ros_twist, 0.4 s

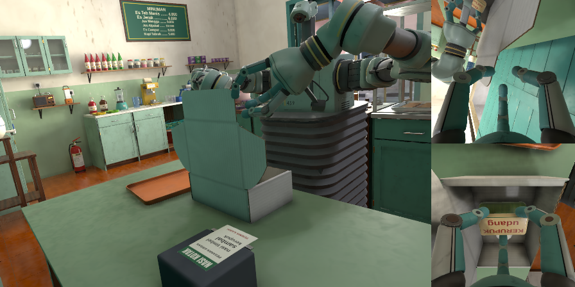R 568 30 85, 0 0 -100, -84 54 0, 59, tips 0 -36 146, 30 15 146, -36 21 146. L 662 215 289, 31 -81 -50, 50 58 -64, 35, tips 0 26 147, 22 -13 146, -22 -13 146. Base. Camera 1125 630 350, -65 -73 -22, -73 68 -11

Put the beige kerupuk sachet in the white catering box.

right_twist: {linear: {x: 0.000, y: 0.000, z: -0.055}, angular: {x: 0.00, y: 0.00, z: 0.00}}
right_gripper: {position: 0.045}
right_thumb: {thumb_x: 0.000, thumb_y: 0.000, thumb_z: 0.000}
right_index: {index_x: 0.000, index_y: 0.000, index_z: 0.000}
right_middle: {middle_x: 0.000, middle_y: 0.000, middle_z: 0.000}
left_twist: {linear: {x: 0.000, y: 0.000, z: 0.000}, angular: {x: 0.00, y: 0.00, z: 0.00}}
left_gripper: {position: 0.036}
left_thumb: {thumb_x: 0.000, thumb_y: 0.000, thumb_z: 0.000}
left_index: {index_x: 0.000, index_y: 0.000, index_z: 0.000}
left_middle: {middle_x: 0.000, middle_y: 0.000, middle_z: 0.000}
cmd_vel: {linear: {x: 0.000, y: 0.000}, angular: {z: 0.000}}
